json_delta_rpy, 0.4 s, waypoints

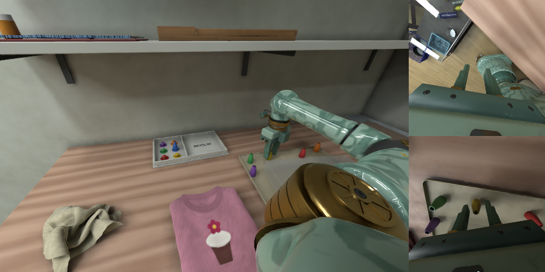R 209 -655 32, 0 1 -100, -46 -89 -1, 36. L 402 199 134, 0 0 -100, -34 -94 0, 34. Base. Head -60 31. Camera 180 -78 424, 43 -74 -52, -87 -50 0

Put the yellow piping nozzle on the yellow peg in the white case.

{"right": {"position": {"x": 0.4, "y": -0.1, "z": -9.5}, "rotation": {"roll": -0.1, "pitch": -0.1, "yaw": 0.0}}, "left": {"position": {"x": 0.3, "y": 0.1, "z": -0.2}}}
